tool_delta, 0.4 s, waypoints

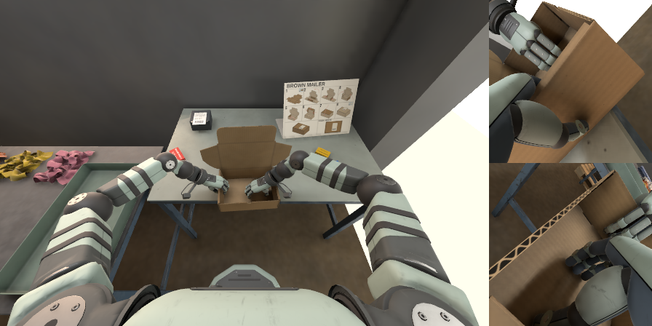R 58 671 338, -1 100 1, -100 -1 -10, 62, tips 13 0 105, 18 76 105, 4 75 105, -11 77 102. L -111 657 349, 9 100 1, -99 9 -6, 11, tips 14 -36 104, 18 -59 106, 3 -60 105, -11 -60 102. Base. Head 0 52. Camera 1465, 0 79 62, 100 0 0

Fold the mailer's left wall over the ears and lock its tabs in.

R503496516501502500498t500503500i500500500m500501501r500500500 L499503509489501499489t500494498i499506499m500503499r500500500 B500500500
